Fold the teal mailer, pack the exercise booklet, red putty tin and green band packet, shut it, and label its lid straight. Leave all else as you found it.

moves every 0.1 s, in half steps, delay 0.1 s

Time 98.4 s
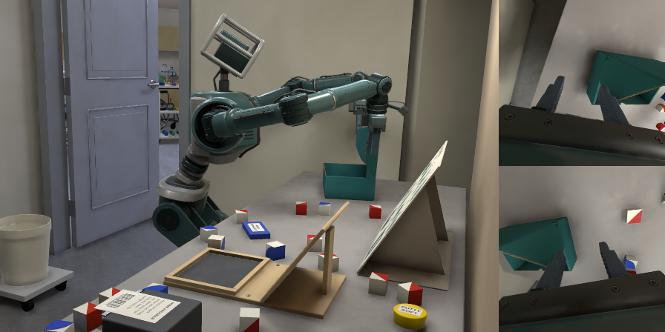C510 R602556663502598522493522403055e534520621 L614554771498597478483477404055e552515823

R547498511502530507500 L543498480502470507500
R553498525502538509500 L545498462502462509500
R542496538500538508500 L533494453500462508500
R528492549500538506500 L519492445500462508500
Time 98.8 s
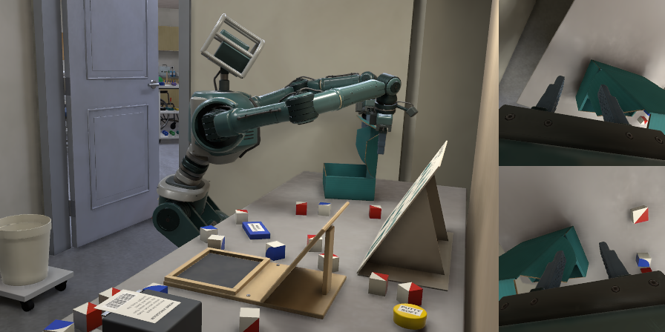C510 R611556668502597522469522408055e541519632 L622554764497597478508478403055e558514812

R521494553502538507500 L509494444502464507500
R514496556502536509500 L501496444502464507500
R506496555500536508500e513486537 L494496445500464506500e504486470
R496498555500534506500 L485500448500466506500
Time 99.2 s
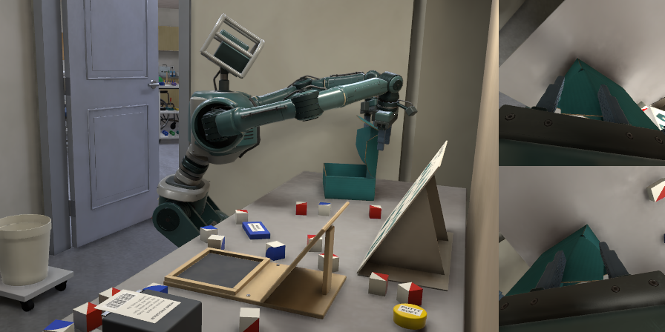C510 R614555679502597522444520419055e545517641 L622553752497598478535480408055e560512804

R488502553501528504500 L474502450500472506500
R489504555501516504500 L475502448499482504500
R490506553501506502500 L478504451
R478512537 L471512467
